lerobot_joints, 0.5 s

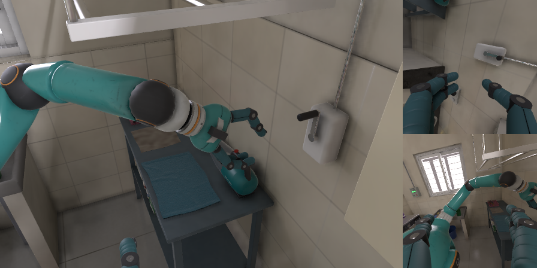R joints 76 48 15 118 -57 75 -80, 301 -99 1379, -8 99 -7, 99 7 -11, 126, tips 0 -75 146, 12 74 147, -12 74 147. L joints 141 60 -100 90 -100 61 74, 655 135 1269, 81 -3 -58, 58 16 80, 42, tips 0 31 145, 12 -29 147, -12 -29 147. Torso joints 457. Camera 374 -279 1634, 32 76 -56, 92 -39 -2
{"right_j1.pos": 76.3, "right_j2.pos": 47.9, "right_j3.pos": 15.4, "right_j4.pos": 118.3, "right_j5.pos": -56.7, "right_j6.pos": 75.1, "right_j7.pos": -80.5, "right_grip.pos": 100, "right_thumb_x.pos": 0.0, "right_thumb_y.pos": -74.9, "right_thumb_z.pos": 145.6, "right_index_x.pos": 11.5, "right_index_y.pos": 73.6, "right_index_z.pos": 146.7, "right_middle_x.pos": -11.5, "right_middle_y.pos": 73.6, "right_middle_z.pos": 146.7, "left_j1.pos": 140.8, "left_j2.pos": 60.5, "left_j3.pos": -100.4, "left_j4.pos": 89.6, "left_j5.pos": -99.6, "left_j6.pos": 60.7, "left_j7.pos": 73.7, "left_grip.pos": 33, "left_thumb_x.pos": 0.0, "left_thumb_y.pos": 30.7, "left_thumb_z.pos": 145.5, "left_index_x.pos": 11.5, "left_index_y.pos": -28.6, "left_index_z.pos": 146.5, "left_middle_x.pos": -11.5, "left_middle_y.pos": -28.6, "left_middle_z.pos": 146.5, "t1.pos": 457.5}

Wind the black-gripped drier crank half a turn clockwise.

{"right_j1.pos": 76.3, "right_j2.pos": 47.9, "right_j3.pos": 15.4, "right_j4.pos": 118.3, "right_j5.pos": -56.7, "right_j6.pos": 75.1, "right_j7.pos": -80.5, "right_grip.pos": 100, "right_thumb_x.pos": 0.0, "right_thumb_y.pos": -74.9, "right_thumb_z.pos": 145.6, "right_index_x.pos": 11.5, "right_index_y.pos": 73.6, "right_index_z.pos": 146.8, "right_middle_x.pos": -11.5, "right_middle_y.pos": 73.6, "right_middle_z.pos": 146.8, "left_j1.pos": 134.9, "left_j2.pos": 60.0, "left_j3.pos": -97.4, "left_j4.pos": 75.8, "left_j5.pos": -105.3, "left_j6.pos": 52.1, "left_j7.pos": 87.8, "left_grip.pos": 36, "left_thumb_x.pos": 0.0, "left_thumb_y.pos": 32.1, "left_thumb_z.pos": 146.0, "left_index_x.pos": 11.5, "left_index_y.pos": -31.0, "left_index_z.pos": 146.8, "left_middle_x.pos": -11.5, "left_middle_y.pos": -31.0, "left_middle_z.pos": 146.8, "t1.pos": 457.5}
